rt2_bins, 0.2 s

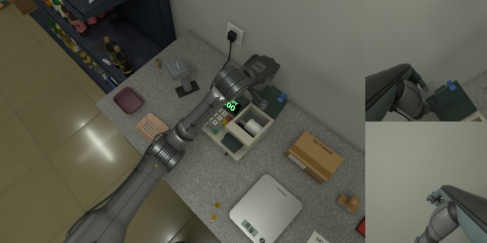R 694 36 718, 56 81 14, 83 -56 -4, 114, tips 18 -13 147, 25 124 148, 5 125 149, -15 125 145, -33 123 122. L 874 310 227, 30 0 -95, -95 0 -30, 15, tips 18 -33 148, 18 -79 149, 8 -52 89, -12 -48 79, -25 -47 71. Camera 396 116 960, 22 36 -91, 72 -68 -10

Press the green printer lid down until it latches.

0 128 128 128 128 128 128 0 128 128 128 128 128 128 128 128 128 128 128 128 128 128 128 127 128 116 128 128 128 222 128 128 128 128 128 128 128 128 128 128 128 128 128 128 128
